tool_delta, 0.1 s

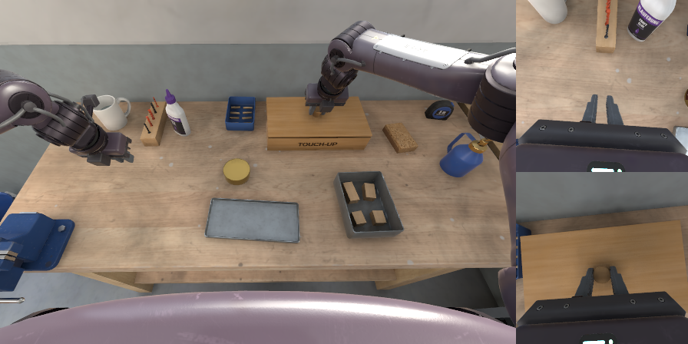R 193 515 581, 0 93 38, 100 0 0, 29. L -360 503 380, 1 94 33, 100 0 -1, 16. Base. Head 0 56. Camera 609, 0 83 55, 100 0 0

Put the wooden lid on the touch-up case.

R499500502500500500471 L499500500
